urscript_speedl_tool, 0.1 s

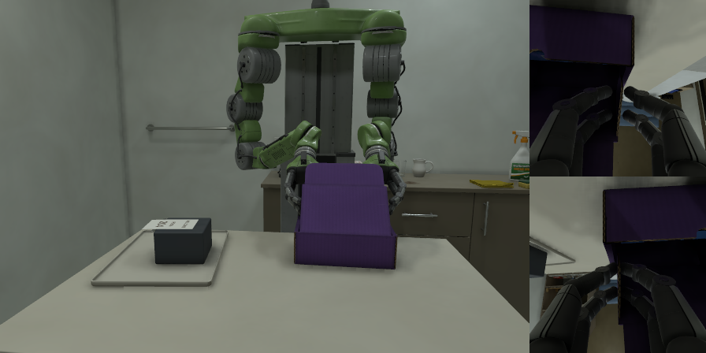R 92 226 916, -11 59 -80, 99 -3 -15, 0, tips 18 -5 147, 18 8 146, -18 8 146, -18 -6 146. L 282 221 894, -10 59 -80, 99 3 -10, 15, tips 18 15 146, 18 -15 147, -18 -15 147, -18 15 146. Base. Camera 341, 0 17 99, 100 0 0

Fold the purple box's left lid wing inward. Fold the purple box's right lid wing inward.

speedl(in_tool([0.000, 0.000, 0.000, 0.00, 0.00, 0.00]), a=5) # right
rq_move(255) # right
set_thumb([0.000, 0.000, 0.000]) # right
set_index([0.000, 0.000, 0.000]) # right
set_middle([0.000, 0.000, 0.000]) # right
set_ring([0.000, 0.000, 0.000]) # right
speedl(in_tool([0.004, 0.009, -0.122, 0.07, 0.00, 0.05]), a=5) # left
rq_move(225) # left
set_thumb([0.000, 0.000, 0.000]) # left
set_index([0.000, 0.000, 0.000]) # left
set_middle([0.000, 0.000, 0.000]) # left
set_ring([0.000, 0.000, 0.000]) # left
set_base([0.000, 0.000, 0.00])
